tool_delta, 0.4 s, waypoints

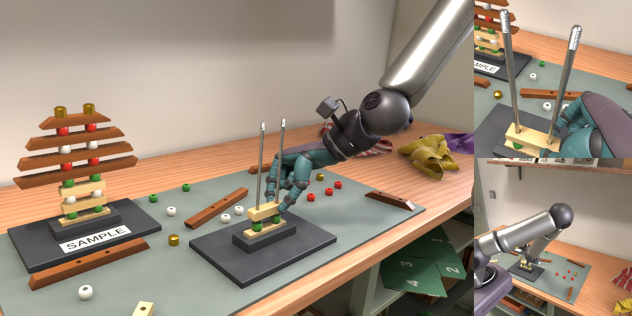R 84 309 644, -37 88 -29, -62 0 79, 6, tips 15 31 124, 16 59 125, 7 45 62, -10 43 55, -22 42 51. Base. Camera 394, 1 33 94, 100 -4 0

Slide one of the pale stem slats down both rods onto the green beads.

R496500508500500500494t501506499i501495499m500500501r500500500l501499500 B500500500
